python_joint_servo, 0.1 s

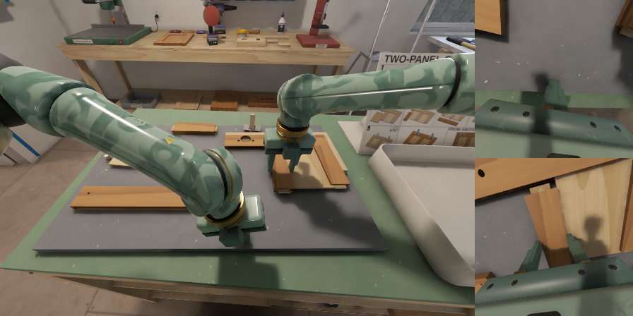R joints 118 29 -113 101 127 -87 93, 504 -122 45, 0 0 -100, 1 -100 0, 49. L joints 115 17 -107 130 103 -69 133, 322 -15 32, 0 -26 -96, 0 -96 26, 0. Torso joints 243. Base. Head 0 47. Camera 186 1 418, 69 0 -73, 0 -100 0
right.servo_j([2.064, 0.500, -1.967, 1.762, 2.219, -1.519, 1.618])
right.gripper.move(0.049)
left.servo_j([2.000, 0.293, -1.864, 2.273, 1.799, -1.196, 2.327])
left.gripper.move(0.000)
torso.move(0.243)
base.move(0.000, 0.000, 0.000)
head.move(0.000, 0.813)

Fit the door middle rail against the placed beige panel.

right.servo_j([2.063, 0.515, -1.967, 1.758, 2.213, -1.522, 1.603])
right.gripper.move(0.039)
left.servo_j([1.977, 0.283, -1.883, 2.266, 1.768, -1.192, 2.334])
torso.move(0.242)
